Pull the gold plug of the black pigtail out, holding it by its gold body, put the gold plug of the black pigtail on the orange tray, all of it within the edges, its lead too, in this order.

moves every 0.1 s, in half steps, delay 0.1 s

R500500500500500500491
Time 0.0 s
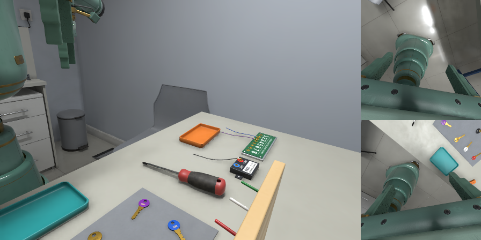C521 R453510348499600500533500405110e425465281 L420528416500600501532501405110e412477487

R512508502500504500500
R534520507500508500490
R559534512500514500500
R580546517500518500492
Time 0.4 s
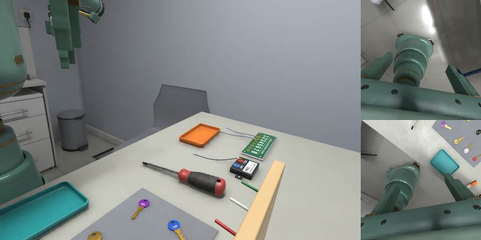C521 R457513349499600500529500404093e426466283 L420528416500600501532501405110e412477487

R594554519500520498500
R598558518500520498491
R600558518500520498500 L498498500
R601558520499520496491
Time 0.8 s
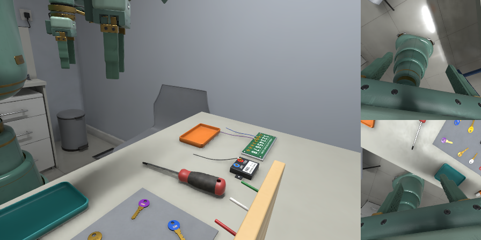C521 R477524353498600500515500401076e435475292 L420528416500600501532501405110e412477487

R599556520499520496500
R599556520501520496492
R600554518501520496500
R600556518499520496491
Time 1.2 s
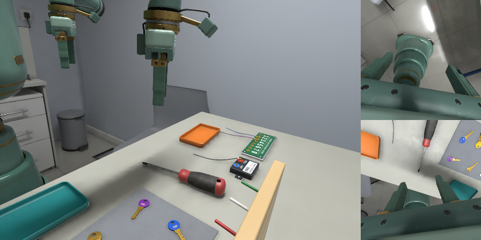C521 R497537357498600500500500400059e443483306 L420528416500600501532501405110e412477487

R586550516499518496500
R569538515499514496500
R544522509499510496500
hold
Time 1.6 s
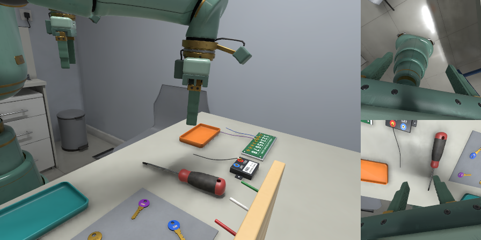C521 R514546361498600500489500401050e450486325 L420528416500600501532501405110e412477487

R504500499
hold
hold
hold
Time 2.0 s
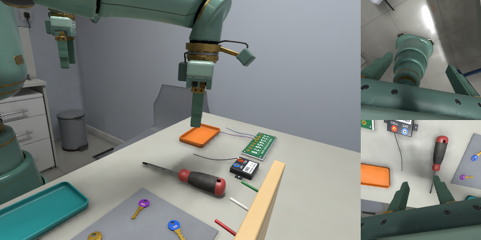C521 R515547361499600500487500401050e451486328 L420528416500600501532501405110e412477487

R500498500 L498504500e504492501
L498506500e507486503
Re499512496 L500510500e508484501
Re501514494 L500512500e508486501
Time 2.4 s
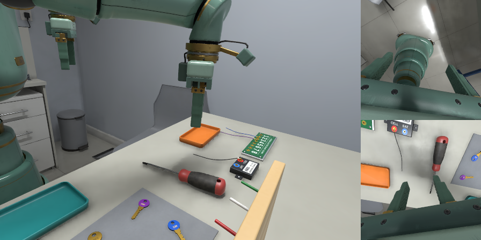C521 R515547361500600500487500401050e451487327 L420529416500600501532501405110e413476487

R498498500e503514491 L498516500e510492500
Re502514489 L498518500e508500501
Re504516489 L500522500e508512501
Re504518489 L500528500498500502500e506524501
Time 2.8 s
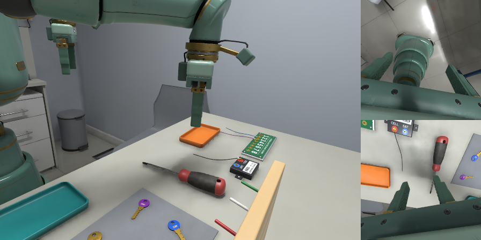C521 R515547361500600500487500401050e451490326 L420533416500600501532500405110e415474487

Re506520489 L500532500e506532501
Re506520489 L502536500500500502500e506536501
R498498500e508522488 L500540500500500502500e506542501
Re508522488 L500540500499500504500e507544503
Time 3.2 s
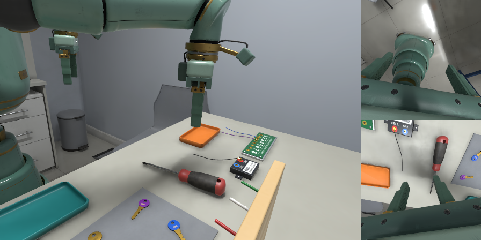C521 R515547361500600500487500401050e452494324 L420541416499600500532501405110e416481488

Re510524486 L500544502e509548505
Re510526486 L502546502499500504500e509550505
Re512526488 L502550500499500504500e511554502
R500498500502500500500e512526488 L502550500499500504500e511556502
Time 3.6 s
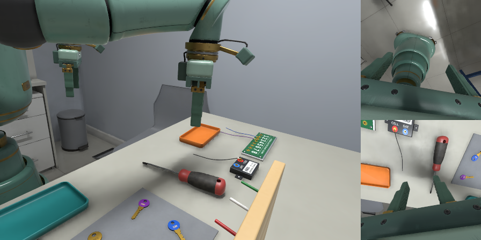C521 R515547360500600499488500401050e455499321 L421550416496600499532501405110e418491488

R498498502e512524488 L500554500499500504500e511558504
Re512522490 L500556502499500504500e509558505
Re513520492 L500556502499500504500e509560505
Re515520491 L500556500499500504500e509560505
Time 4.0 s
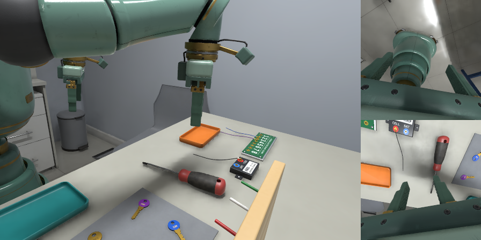C521 R515546361501600500488500401050e457504318 L421562416493600498532501405110e420503489

Re515520491 L502558500497500505500e509562505
Re515520491 L502558500497500505500e511562504
R498498500e515520491 L500556502499500506500e511562504
Re515518493 L500552500499500504500e512558502
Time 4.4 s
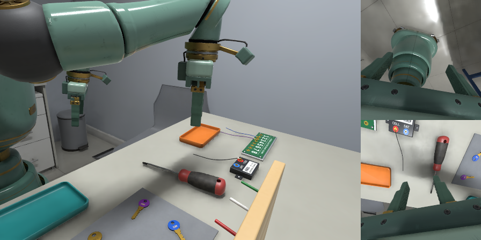C521 R515546361501600500488500401050e460508316 L422574416489599497532500405110e422516490

Re515518493 L500554500499500504500e511560504
R498500500500502502500e515518493 L500552500499500506500e511558504
Re513516494 L500550500497500507500e511556504
Re513516494 L500550500497500505500e511556504
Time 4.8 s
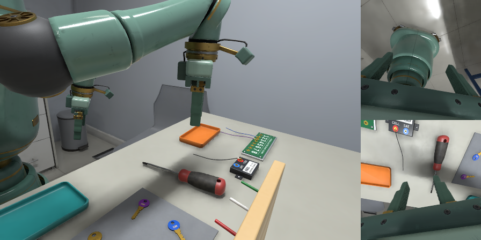C521 R515547361500600500487500401050e463512314 L422586416485599496532501405110e424528491

Re513516494 L500552500499500504500e511558504
Re513514494 L500550500499500506500e513556504
R498500500e513514494 L500548500499500506500e513556504
Re513514496 L500546500499500504500e513556504
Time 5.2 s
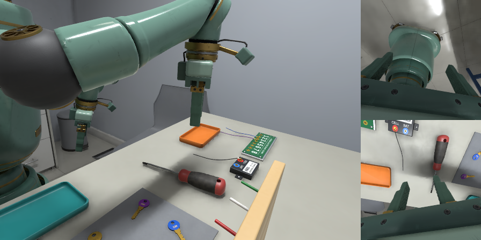C521 R515547361500600500487500401050e465516313 L422596416481598494532501405110e426540491

Re512514496 L498544500499500504500e513556504
Re512514496 L498542500497500505500e515552506
Re512514496 L500540500497500505500e515548506
R498500500e510510498 L500536500499500504500e511544502
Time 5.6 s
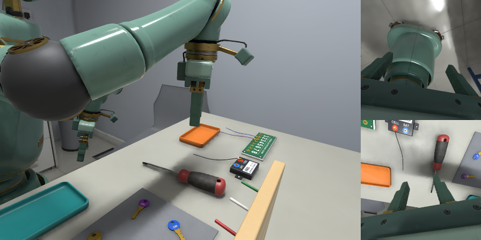C521 R515547361500600500487500401050e468519312 L422606416477597493532500405110e429551492

R498500500e508508499 L498532500499500504500e508540501
Re506506499 L498528500e506534501
Re506508499 L498526500499500504500e504530501
Re504506499 L500522500e504524499
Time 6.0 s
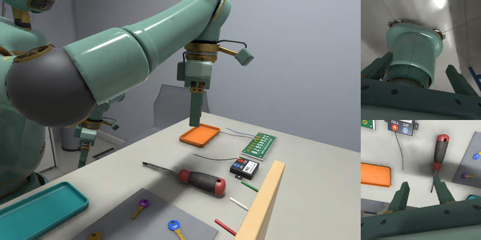C521 R515547361500600500487500401050e469520311 L422612417475596492532500405110e431560493

R498500500 L498518498e504520499
R498502500 L498512500e502516500
L500508500500500502500e502512500
hold
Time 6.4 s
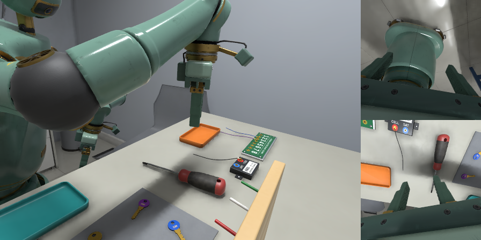C521 R515547361500600500487500401050e470521311 L422616417473596492532500405110e432564493

hold
L498500500
hold
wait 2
R517504503500502500493
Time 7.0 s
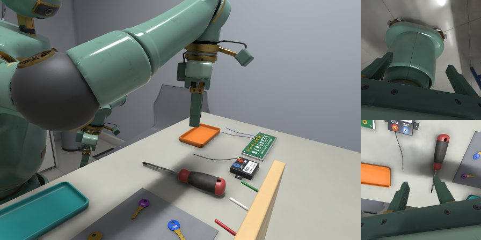C521 R515547361500600500487500401050e470522311 L422616417473596492532501405110e432565493

R537510506500504500486e512498520
R559518510500506500500e520494535
R575522512500506500492e524492549
R587528514502508498500e531502562
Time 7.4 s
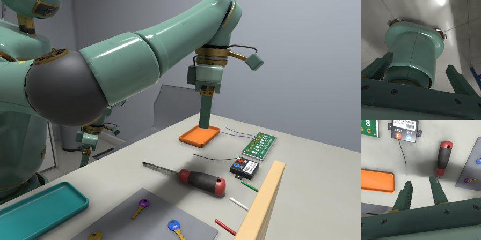C521 R522549362500600500484500401036e473521316 L422616417473596492532501405110e432565493

R589530513502508498493e533510574
R585534514500508498500e533518586
R579536513499508496492
R562532510499506496500
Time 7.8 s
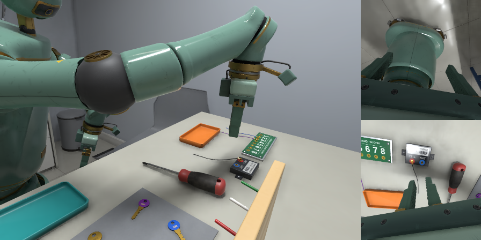C521 R540556365498600501479500402021e480522331 L422616416473596492532501405110e432565493

R544526507499506496500
R523514504
hold
hold
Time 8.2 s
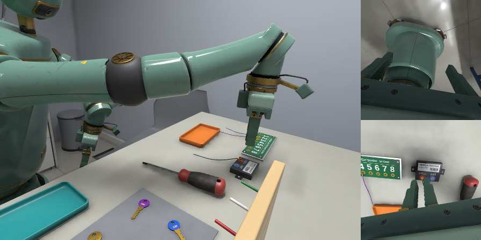C521 R550561367499600501475501403013e483523345 L422616417473596492532501405110e432565493

hold
hold
hold
R490516502500504500500
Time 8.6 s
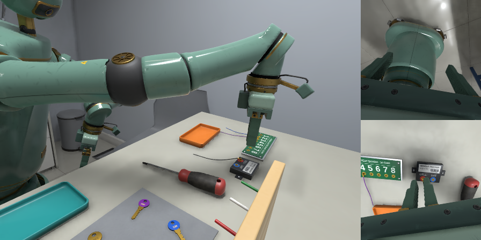C521 R550561367500600501475501403013e483523345 L422616417473596492532501405110e432565493

R482536503500506500500
R480548503500508500500
R484546503500508500500
R490536502
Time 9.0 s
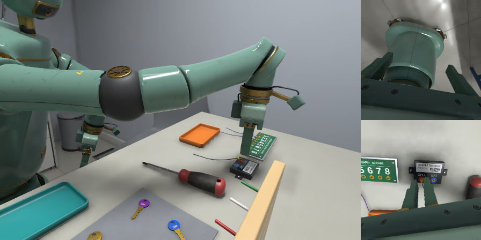C521 R547569367501600500471500404013e482528339 L422616416473596492532501405110e432565493

R498522500
R500510500
hold
R498498500
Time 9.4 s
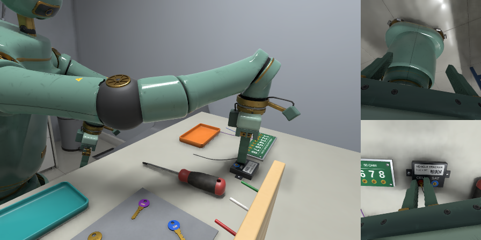C521 R547573368500600500469500405013e482531337 L422616417473596492532501405110e432565493

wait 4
R498496500
hold
hold
hold
R498500500500500500487
hold
